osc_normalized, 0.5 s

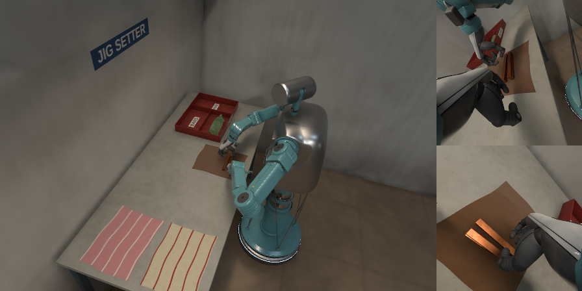R 387 -8 46, -35 -1 -94, 93 6 -35, 16, tips 17 25 106, 17 68 108, 7 43 75. L 317 165 53, 0 1 -100, -51 86 0, 16, tips 17 -25 106, 17 -68 108, 6 -43 74. Base. Camera 117 1285 1292, 19 -73 -66, -95 -31 6

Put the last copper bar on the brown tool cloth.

[-0.030, 0.047, 0.014, 0.013, -0.380, -0.011, 0.67, 0.000, 0.000, 0.000, 0.000, 0.000, 0.000, 0.000, 0.000, 0.000, 0.000, 0.000, 0.000, 0.000, 0.000, 0.000, 0.67, 0.000, 0.000, 0.000, 0.000, 0.000, 0.000, 0.000, 0.000, 0.000, 0.000, 0.000, 0.000]
